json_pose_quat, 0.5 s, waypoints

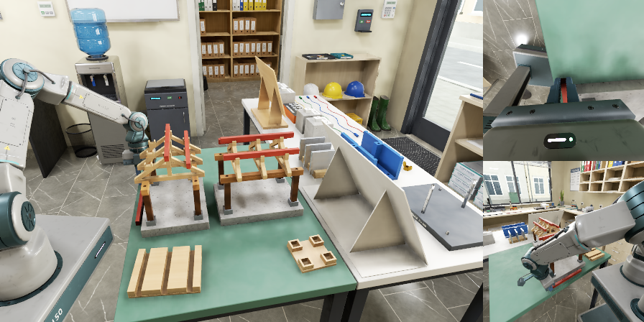R 175 467 19, 6 -23 -97, 97 26 0, 11. Base. Camera 606 -452 637, -6 87 -49, 100 7 0
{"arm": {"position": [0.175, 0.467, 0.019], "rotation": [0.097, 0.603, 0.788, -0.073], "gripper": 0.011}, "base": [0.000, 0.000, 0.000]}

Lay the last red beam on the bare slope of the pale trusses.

{"arm": {"position": [0.175, 0.466, 0.059], "gripper": 0.000}}
